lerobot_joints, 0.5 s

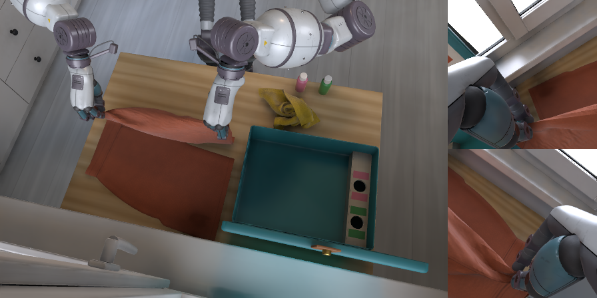R joints 123 76 -105 118 51 -60 67, 693 -399 904, 1 0 -100, 98 -20 0, 0, tips 23 46 154, 30 67 156, 5 62 154. L joints 94 23 -52 100 41 -94 43, 807 -10 1020, -1 0 -100, -98 21 1, 0, tips 21 -46 154, 31 -62 155, 5 -59 153. Torso joints 407. Camera 1217 38 1873, -37 -4 -93, 0 100 -4
{"right_j1.pos": 123.1, "right_j2.pos": 75.6, "right_j3.pos": -104.8, "right_j4.pos": 118.1, "right_j5.pos": 51.1, "right_j6.pos": -60.4, "right_j7.pos": 66.6, "right_grip.pos": 0, "right_thumb_x.pos": 22.6, "right_thumb_y.pos": 45.9, "right_thumb_z.pos": 154.1, "right_index_x.pos": 30.0, "right_index_y.pos": 66.6, "right_index_z.pos": 155.5, "right_middle_x.pos": 4.5, "right_middle_y.pos": 61.7, "right_middle_z.pos": 153.9, "left_j1.pos": 94.5, "left_j2.pos": 22.6, "left_j3.pos": -51.7, "left_j4.pos": 100.0, "left_j5.pos": 40.9, "left_j6.pos": -94.4, "left_j7.pos": 43.3, "left_grip.pos": 0, "left_thumb_x.pos": 21.4, "left_thumb_y.pos": -46.5, "left_thumb_z.pos": 153.8, "left_index_x.pos": 30.9, "left_index_y.pos": -61.8, "left_index_z.pos": 154.7, "left_middle_x.pos": 5.4, "left_middle_y.pos": -59.3, "left_middle_z.pos": 152.9, "t1.pos": 406.9}

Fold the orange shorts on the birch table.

{"right_j1.pos": 122.4, "right_j2.pos": 74.4, "right_j3.pos": -104.5, "right_j4.pos": 116.2, "right_j5.pos": 50.6, "right_j6.pos": -59.7, "right_j7.pos": 66.8, "right_grip.pos": 0, "right_thumb_x.pos": 25.8, "right_thumb_y.pos": 84.5, "right_thumb_z.pos": 136.4, "right_index_x.pos": 28.0, "right_index_y.pos": 41.5, "right_index_z.pos": 143.4, "right_middle_x.pos": 6.5, "right_middle_y.pos": 51.4, "right_middle_z.pos": 148.2, "left_j1.pos": 94.8, "left_j2.pos": 21.0, "left_j3.pos": -52.0, "left_j4.pos": 95.3, "left_j5.pos": 39.7, "left_j6.pos": -91.5, "left_j7.pos": 41.4, "left_grip.pos": 0, "left_thumb_x.pos": 26.2, "left_thumb_y.pos": -83.3, "left_thumb_z.pos": 137.3, "left_index_x.pos": 27.7, "left_index_y.pos": -36.9, "left_index_z.pos": 143.0, "left_middle_x.pos": 6.7, "left_middle_y.pos": -50.8, "left_middle_z.pos": 147.8, "t1.pos": 407.0}
